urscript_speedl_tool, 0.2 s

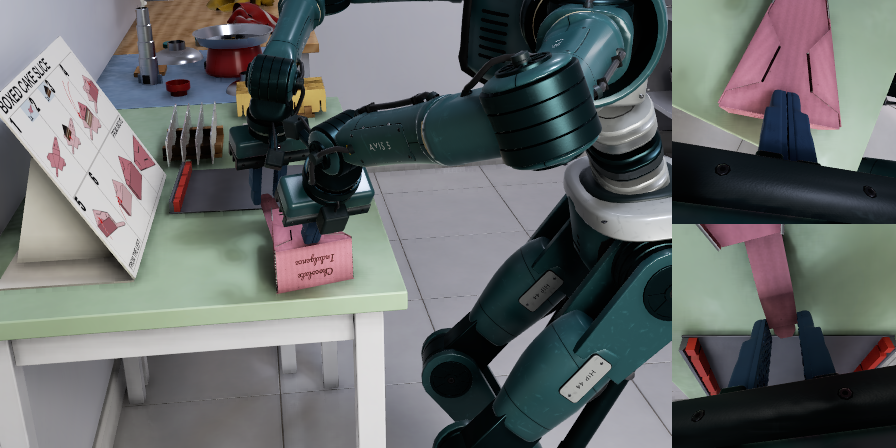R -125 499 1300, -12 94 32, -93 0 -35, 24. L -50 479 1096, -22 78 59, 94 0 35, 0. Base. Camera 555, -1 39 92, 100 4 0

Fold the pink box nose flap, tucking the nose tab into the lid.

speedl(in_tool([0.030, 0.000, -0.070, -0.01, -0.51, 0.00]), a=5) # right
rq_move(205) # right
speedl(in_tool([0.000, -0.003, 0.001, 0.00, 0.00, 0.00]), a=5) # left
rq_move(244) # left
set_base([0.000, 0.000, 0.00])
